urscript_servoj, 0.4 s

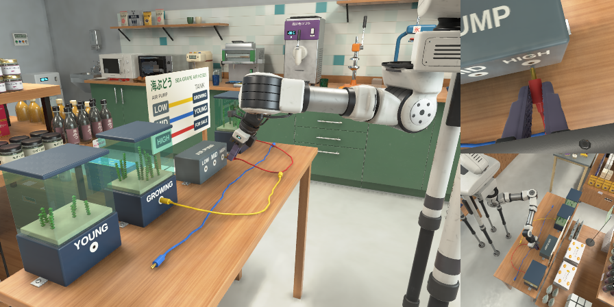R joints -38 98 103 114 -63 -70 -85, 772 -139 54, 48 0 -88, 0 -100 1, 14. Torso joints 616. Base. Camera 287 915 459, 40 -86 -32, -91 -42 -1
servoj([-0.6545, 1.7169, 1.7910, 1.9950, -1.1016, -1.2180, -1.4813])
rq_move(224)
set_torso([0.616])
set_base([0.000, 0.000, 0.0000])

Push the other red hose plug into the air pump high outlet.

servoj([-0.6498, 1.7121, 1.7924, 1.9784, -1.1002, -1.2140, -1.4711])
rq_move(255)
set_base([0.000, 0.000, 0.0001])
